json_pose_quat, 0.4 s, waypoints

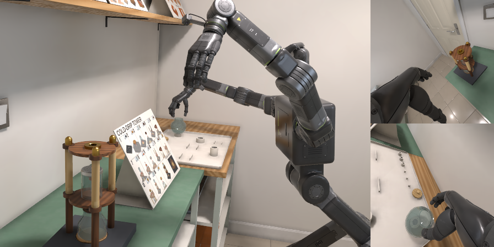R 527 -610 135, 2 1 -100, 89 46 2, 66, tips 15 6 125, 23 87 126, 6 87 126, -9 40 66, -21 39 60. L 520 480 468, 0 0 -100, -47 -88 0, 96, tips 15 12 123, 21 -106 124, 4 -106 125, -13 -107 122, -28 -104 102. Base. Camera 601 1559 597, -5 -97 -23, -100 4 6
{"right": {"position": [0.527, -0.610, 0.135], "rotation": [0.007, 0.519, 0.854, 0.007], "gripper": 0.066, "thumb": [0.015, 0.006, 0.125], "index": [0.023, 0.087, 0.126], "middle": [0.006, 0.087, 0.126], "ring": [-0.009, 0.040, 0.066], "little": [-0.021, 0.039, 0.060]}, "left": {"position": [0.520, 0.480, 0.468], "rotation": [0.002, -0.970, 0.244, -0.001], "gripper": 0.096, "thumb": [0.015, 0.012, 0.123], "index": [0.021, -0.106, 0.124], "middle": [0.004, -0.106, 0.125], "ring": [-0.013, -0.107, 0.122], "little": [-0.028, -0.104, 0.102]}, "base": [0.000, 0.000, 0.000]}

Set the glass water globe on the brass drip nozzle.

{"right": {"position": [0.528, -0.611, 0.114], "rotation": [0.004, 0.519, 0.855, 0.004], "gripper": 0.060, "thumb": [0.015, 0.010, 0.125], "index": [0.023, 0.085, 0.126], "middle": [0.006, 0.083, 0.126], "ring": [-0.010, 0.040, 0.065]}, "left": {"position": [0.520, 0.480, 0.467], "rotation": [0.001, -0.970, 0.244, -0.001]}}
